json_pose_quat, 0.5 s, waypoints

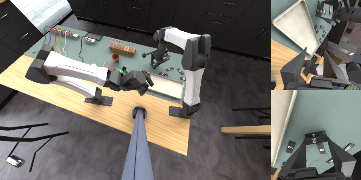R 428 -64 32, 4 -7 -100, 84 54 0, 69. L 211 -8 142, 50 -65 -58, 35 -46 82, 56. Camera -101 9 622, 41 6 -91, 16 -99 0
{"right": {"position": [0.428, -0.064, 0.032], "rotation": [0.034, 0.477, 0.878, -0.020], "gripper": 0.069}, "left": {"position": [0.211, -0.008, 0.142], "rotation": [0.434, 0.842, 0.282, 0.149], "gripper": 0.056}}

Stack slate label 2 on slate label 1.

{"right": {"position": [0.426, -0.062, 0.016], "rotation": [0.036, 0.476, 0.878, -0.018], "gripper": 0.059}, "left": {"rotation": [0.435, 0.842, 0.283, 0.149]}}
